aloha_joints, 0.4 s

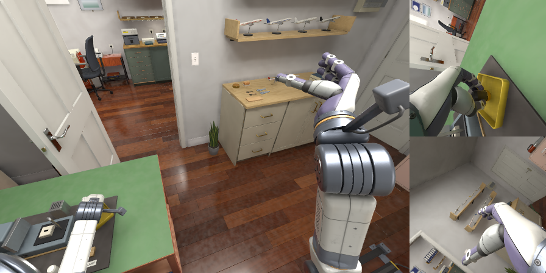R joints 37 1 -24 135 -19 -69 105, 540 -68 665, 73 66 17, 63 -75 20, 96, tips 15 -12 123, 21 106 124, 4 106 125, -13 107 122, -28 104 102. L joints -15 12 33 99 -9 -55 1, 332 591 50, -21 39 -89, -85 -52 -2, 19, tips 15 -28 124, 24 -61 125, 7 -62 126, -10 -43 56, -22 -42 51. Torso joints 896. Base. Camera 132 25 778, 74 23 -63, 30 -96 0
[-0.258, 0.211, 0.578, 1.728, -0.162, -0.959, 0.022, 0.19, 0.015, -0.028, 0.124, 0.024, -0.061, 0.125, 0.007, -0.062, 0.126, -0.010, -0.043, 0.056, -0.022, -0.042, 0.051, 0.646, 0.016, -0.426, 2.360, -0.330, -1.209, 1.833, 1.00, 0.015, -0.012, 0.123, 0.021, 0.106, 0.124, 0.004, 0.106, 0.125, -0.013, 0.107, 0.122, -0.028, 0.104, 0.102, 0.896, 0.000, 0.000, 0.000]

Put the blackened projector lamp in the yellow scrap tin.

[-0.259, 0.214, 0.581, 1.743, -0.156, -0.973, 0.018, 0.27, 0.015, -0.023, 0.124, 0.024, -0.066, 0.125, 0.007, -0.067, 0.126, -0.010, -0.043, 0.056, -0.021, -0.041, 0.051, 0.646, 0.017, -0.425, 2.360, -0.330, -1.209, 1.833, 1.00, 0.015, -0.012, 0.123, 0.021, 0.106, 0.124, 0.004, 0.106, 0.125, -0.013, 0.107, 0.122, -0.028, 0.104, 0.102, 0.896, 0.000, 0.000, 0.000]
